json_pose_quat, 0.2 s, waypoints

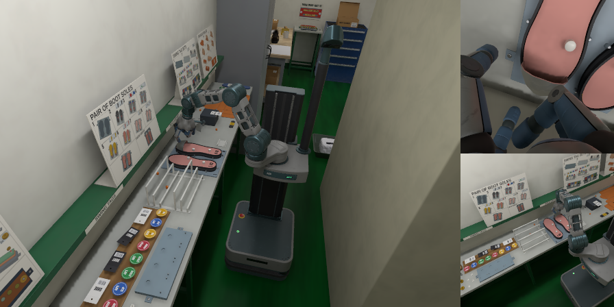R 48 -554 945, -10 -21 -97, 90 -43 0, 99, tips 0 -85 158, -24 0 98, 0 33 158, -54 0 158. Base. Camera 1446 -18 1855, -81 -14 -56, -21 98 5
{"arm": {"position": [0.048, -0.554, 0.945], "rotation": [0.064, 0.841, 0.529, -0.098], "gripper": 0.099, "thumb": [0.000, -0.085, 0.158], "index": [-0.024, 0.000, 0.098], "middle": [0.000, 0.033, 0.158], "ring": [-0.054, 0.000, 0.158]}, "base": [0.000, 0.000, 0.000]}

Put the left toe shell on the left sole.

{"arm": {"position": [0.020, -0.535, 0.962], "rotation": [0.066, 0.816, 0.567, -0.094], "ring": [-0.053, 0.000, 0.158]}}
